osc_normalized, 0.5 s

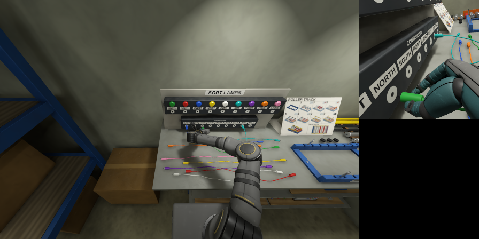R 651 -21 87, 81 0 -59, 0 -100 0, 5, tips 13 26 104, 13 49 106, 5 38 52. Base. Head 0 42. Camera 24 159 741, 75 0 -66, 0 -100 0

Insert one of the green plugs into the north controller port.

[0.065, 0.002, 0.004, -0.001, 0.005, -0.026, 1.00, 0.000, 0.000, 0.000, 0.000, 0.000, 0.000, 0.000, 0.000, 0.000, 0.000, 0.000, 0.000, 0.000, 0.000]
